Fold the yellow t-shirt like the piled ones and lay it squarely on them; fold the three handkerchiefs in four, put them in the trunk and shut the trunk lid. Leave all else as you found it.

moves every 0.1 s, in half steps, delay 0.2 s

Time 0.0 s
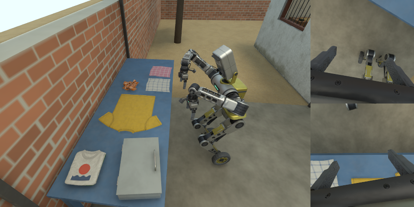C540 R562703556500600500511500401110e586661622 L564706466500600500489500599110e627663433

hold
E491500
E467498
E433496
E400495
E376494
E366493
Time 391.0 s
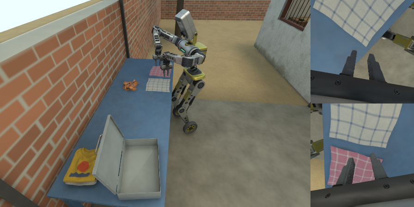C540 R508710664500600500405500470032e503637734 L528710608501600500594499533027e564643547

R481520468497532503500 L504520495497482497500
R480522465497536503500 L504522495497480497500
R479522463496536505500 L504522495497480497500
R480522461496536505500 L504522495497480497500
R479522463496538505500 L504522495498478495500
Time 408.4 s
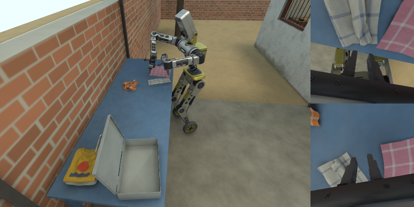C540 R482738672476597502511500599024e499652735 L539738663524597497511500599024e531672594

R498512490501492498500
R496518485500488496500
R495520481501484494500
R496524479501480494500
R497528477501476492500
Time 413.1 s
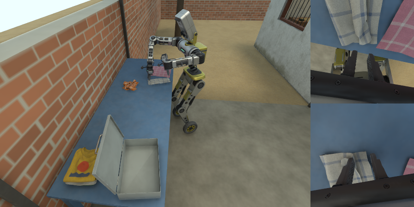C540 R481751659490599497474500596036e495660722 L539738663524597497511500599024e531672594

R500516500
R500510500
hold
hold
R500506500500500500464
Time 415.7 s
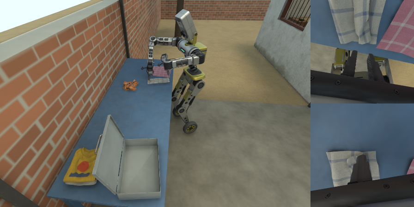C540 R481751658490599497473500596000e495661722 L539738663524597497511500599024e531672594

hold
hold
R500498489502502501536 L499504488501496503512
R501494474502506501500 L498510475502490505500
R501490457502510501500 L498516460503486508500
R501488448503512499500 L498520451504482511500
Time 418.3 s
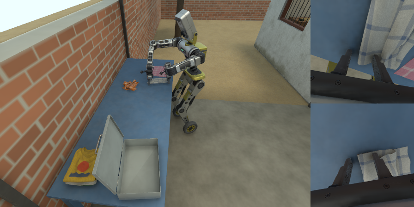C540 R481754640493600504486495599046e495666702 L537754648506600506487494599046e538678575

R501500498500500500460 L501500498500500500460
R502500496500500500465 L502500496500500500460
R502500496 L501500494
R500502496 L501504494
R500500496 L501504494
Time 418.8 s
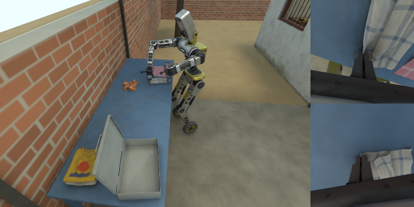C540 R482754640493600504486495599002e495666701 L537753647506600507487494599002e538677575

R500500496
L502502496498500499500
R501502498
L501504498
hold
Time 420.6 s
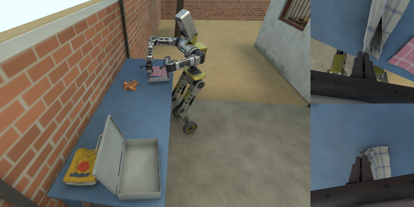C540 R481738641493600499486500599002e495656708 L537738649507600501486500599002e536669577

R499452508 L500452511
R498456510 L499456508
R497462507 L499462508
R498470505 L499470506
R498478504 L500478504
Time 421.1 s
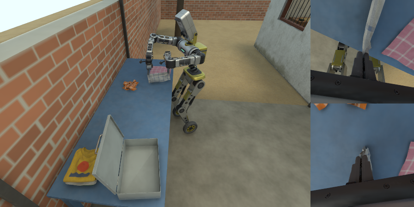C540 R481725644493600499486500599002e496650713 L537725651507600501486500599002e535661579

R499488502
L500496500
hold
hold
hold
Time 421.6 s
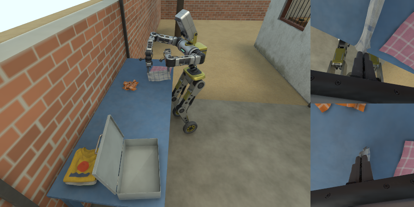C540 R481720645494600499486500599002e496648714 L537720652507600501486500599002e535659580

hold
hold
hold
hold
hold
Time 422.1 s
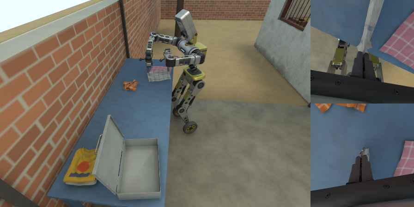C540 R480720645494600499486500599002e496648714 L537720652507600501486500599002e535659580

hold
hold
hold
hold
hold
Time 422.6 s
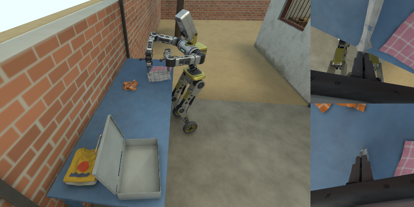C540 R480720645494600499486500599002e496648714 L537720652507600501486500599002e535659580

hold
hold
R489500506499498502500 L488500512500496500500
R478500510499492502500 L475500526500492500500
R468502514500488500500 L464500537500488500500
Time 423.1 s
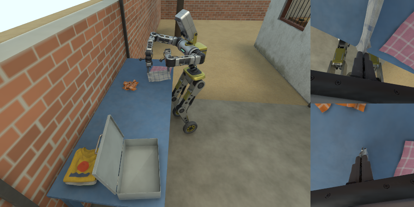C540 R480720645494600499486500599002e496648714 L537720652507600501486500599002e535659580

R462500512500486500500 L458500541500486500500
R464500508500484500500 L457500538500484500500
R467500505500486500500 L461500533500486500500
R476500500500490500500 L472500523499490502500
R486502496500492500500 L484502511499494502500
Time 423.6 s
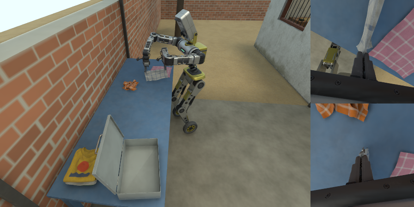C540 R472720648493600498475500597002e496649716 L527720661507600502475500597002e532659589

R498508484499496502500 L497508492500496500500
R508514473 L506516476
R512520464498500504500 L512522464502500496500
R514526458e499506458 L514524458
R512526462 L513526460501500498500
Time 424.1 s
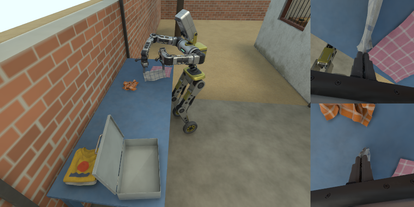C540 R470722645493600498470500595002e495651713 L524722662507600502470500595002e532660590

R509526465501500503500 L512526464503500499500
R510528467 L510528467
R510528467501500503500 L510528467503500499500
R509528469503500503500 L509528469504500500500e515508465
R509530469503500503500 L509530469504500500500
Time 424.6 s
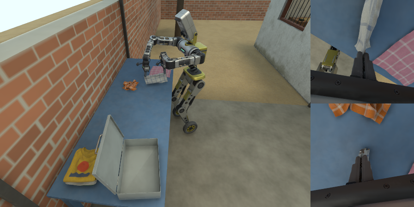C540 R473729635491600498470499595002e495654703 L527729652508600504470499595002e535664579

R509530469503500503500 L509530469505500498500
R509528469505500504500 L511530470505500498500
R509528469504500506500 L511528470505500498500
R509530469504500506500 L511530470507500499500
R509530469504498506500 L509530469507500499500
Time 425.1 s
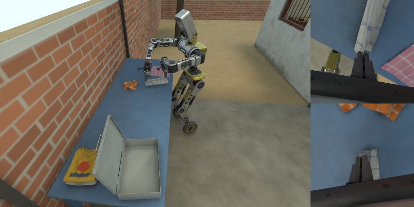C540 R475737626488599501470495595002e497658692 L530737643509599508470495595002e540668570

R509530469507498505500 L509530469507500499500
R509528469507500503500 L509528469506500501500
R511528470507500503500 L510528467508500501500
R510528467507500503500 L510528467508500501500
R510526467507500503500 L512526468507500503500
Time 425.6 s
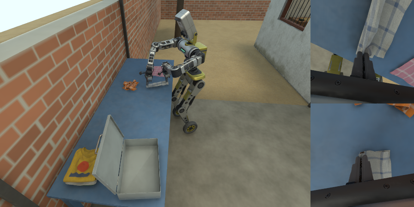C540 R478745618484598507470489595002e502664680 L532745635510598514470489595002e547673560

R509522469507500503500 L509522469507500503500
R508516471505500502500 L508516471508500501500
R507510475505500502500 L508510477506500501500
R505506483505500502500 L507506484504500502500
R504504491 L504504491
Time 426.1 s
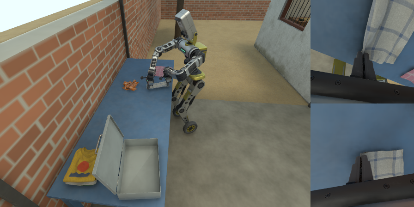C540 R481751609482597513471482594002e510672667 L535751626508597522471481594002e557677551

R501502498
L500500500
hold
hold
R500498496498500499530 L502500496500500500530
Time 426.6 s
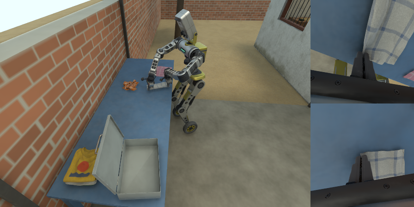C540 R482752607481597515471479593002e514674663 L536752624507597523471480594002e560677549

R501498492496500498500 L501498492498500499500
R505498489495500498500 L503498488495500498500
R506498487493500497500 L503498488491500496500
R503496488490500498500 L502498490490500498500
R501496492490500498500 L501496492492500499500e489486506
hold
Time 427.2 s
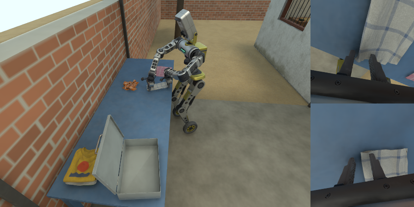C540 R482751605482598512471483594032e514674663 L536752622509598520471484594032e560676548

L500500500498500499500
hold
hold
hold
hold
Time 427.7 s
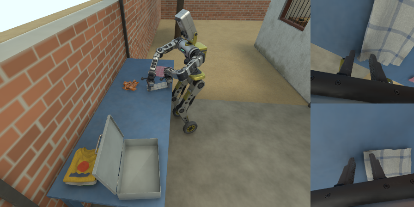C540 R482751604483598507470488595032e512673665 L537751621510598516471488595032e558674549

R500502500
hold
R500502500
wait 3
R502486501496500498500 L501486498496500498500
R502468501493500497500 L500468500492500499500
R497450503488500497500 L500450504488500497500
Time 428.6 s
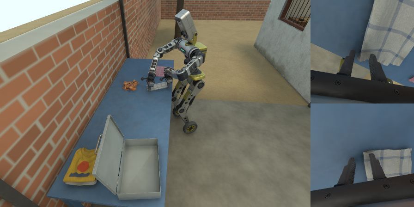C540 R482751604483598507470488595032e512673665 L537751621510598516471488595032e558674549

R498438505488500497500 L498438505488500497500
R496432509491500496500 L499434508491500496500
R497436512493500497500 L497436512493500497500
R497450512495500498500 L497448512495500498500
R498464510 L496464509496500498500
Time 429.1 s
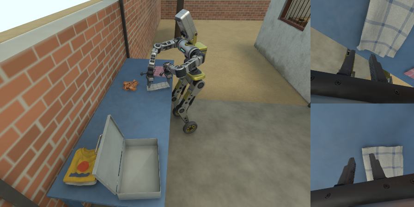C540 R482738605486599499470497595032e505663674 L536738622512599507470497595032e554667552

R498480505 L498482505
hold
L500500500
hold
R500500500498500499508 L501500498500500500508
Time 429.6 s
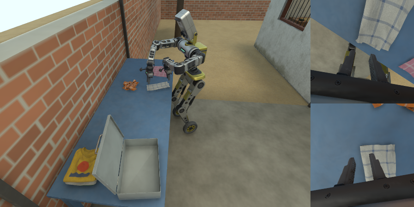C540 R481729607487599496470500595032e503658678 L536729624513599504470500595032e551662554

R500500509498506499500 L499500493500506500500
R501500522498512499500 L496500483501512503500
R500500535497518497500 L492500473503518503500
R500502546495524496500 L491500466505524504500
R501502553496530494500 L488502462504530506500e528490477
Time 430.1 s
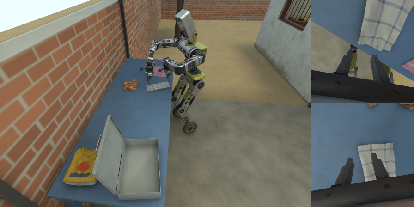C540 R482729610487599496476501597040e501658681 L535729622512599504476499597040e552662553

R504500556496534494500 L488502462504534506500e528492477
R504500554496534494500 L488500462504534506500
R503502552495534496500 L487502464504534506500
R503502547496534494500 L485502469506534507500
R504500545496534494500 L483502473506534507500
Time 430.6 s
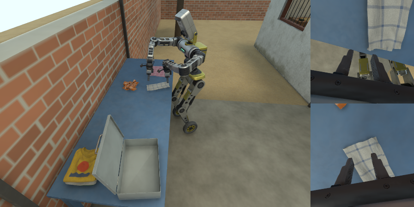C540 R482730625491599494505506600040e497655695 L532730611508600505505494600040e560661547

R505502539496534494500 L484502478504534506500
R504502535494534493500 L484502482504534506500
R503502528493532495500e500492530 L484502486504534506500
R501502522495532496500 L484502491504534506500
R502502516496534494500 L486502496504532506500e503500497
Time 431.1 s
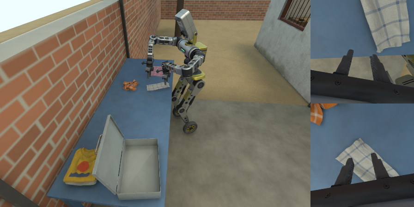C540 R483730635494599492537510592040e495654707 L528730605505600508537491593040e566662543

R503502508496534494500 L485502500504532506500e501494498
R507506505497534492500 L484506502504534506500
R510508502497534492500 L483510504504534506500
R513510499497534492500 L482512507503534508500
R521514498497532492500 L479514508501534507500
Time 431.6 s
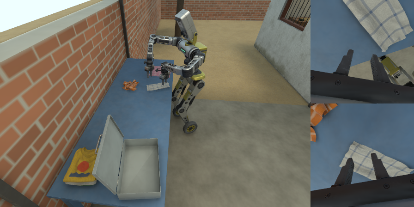C540 R484731638497599490564510576040e495653712 L524731605502599511564491576040e566662542

R528518497497532492500 L478518510502534505500
R529520498497534492500 L477520512504534506500
R534522497497534492500 L476522514503534508500
R538524497497534492500 L475524517503534508500
R541528496497534492500 L473524521504534506500
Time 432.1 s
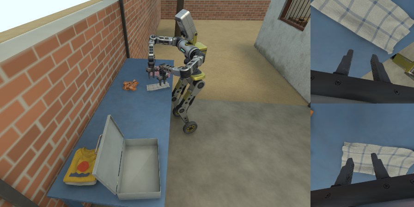C540 R491735638500599487585507552040e495655712 L518736607500599513585494552040e563665545

R548528490497530492500e500498485 L474524524504532506500
R552524486497520492500e512436444 L479520519502524505500
R531514494498516495500e533376410 L487516514500518504500
R512508503501518498500e547382403 L490512513500514504500
R505508504498518499500e547422418 L488510512501512503500
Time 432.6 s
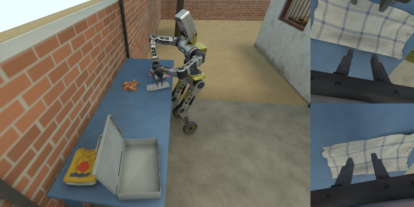C540 R503742636504599484596501529040e495651706 L512742612498599516596497526040e557670549

R511512500499514497500e534458443 L487510514501514503500
R512510499499512497500e521482463 L490510513501512503500
R510506498e510494482
Re502500496 L499502502502502501500
hold
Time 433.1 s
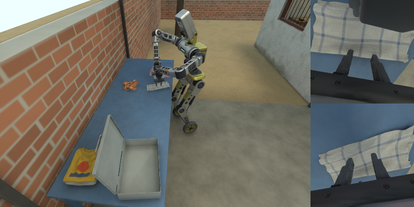C540 R505745636503598483599500515040e505632687 L509745616498599517599500515040e554671552

L500500500500500500500
hold
hold
R497516503500498500500 L498516499500496500500
R492540508500492500500e480540506 L498540499500492500500e496514505
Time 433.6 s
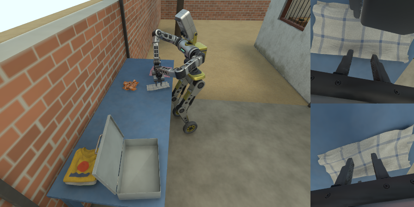C540 R506745636503598483599500515040e506632687 L509745616498598517599500514040e554672552

R492548508500490500500e475550511 L500548500500492500500
R494534504 L500534500
R497520501 L500520500500498500500
R498514499501500498500 L500514500
R498508499 L500510500
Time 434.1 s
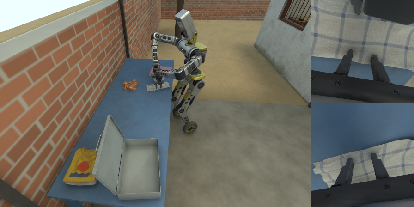C540 R504753637504598483598500520040e502640688 L509753616497598517598500519040e553675553

R500504500 L500504500
hold
R500504500500500500500
R500504500500500500460 L500504500500500500460
hold
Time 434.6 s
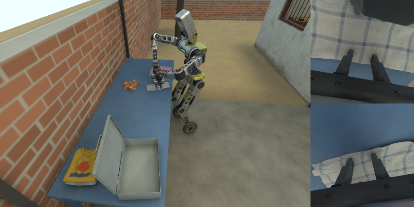C540 R504754637504598483598499520040e502641688 L509755616497598517598500519040e553676554

hold
hold
hold
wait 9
R501496503500500500500 L501496498
R501488503 L503486499500498500500
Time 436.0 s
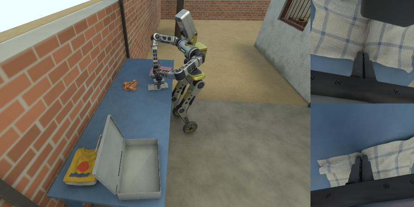C540 R504754637504598483598499520003e502641688 L509755616496598517598500519002e553676554

R501476503500498500500 L503474499
R501466503 L501466498500498500500
R499462502500498500500 L501462498500496500500
R499464502500496500500 L501464498498496499500
R499472502 L501472498
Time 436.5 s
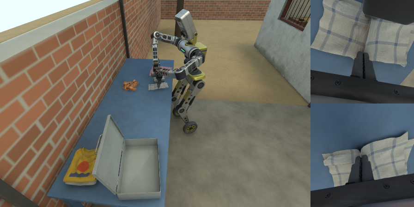C540 R504749637504598483598499521003e502638690 L509749616496598518598500521002e554674553

R499480502502498501500 L501478498
R499490502
R499496502
hold
hold
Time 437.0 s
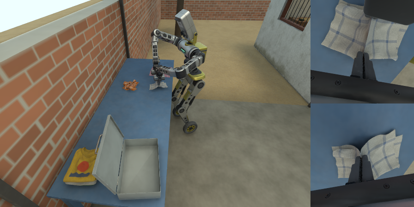C540 R504743637504598483597500523003e503634693 L509743616496598517597500522002e554671552

R499490502 L501490498500498500500
R498478504500498500500 L501476498
R497462503500496500500 L501460498500496500500
R495450502500496500500 L501450498498494499500e502468495
R495440502502494501500 L499440497498494499500
R495434502502494501500 L498436499498494499500
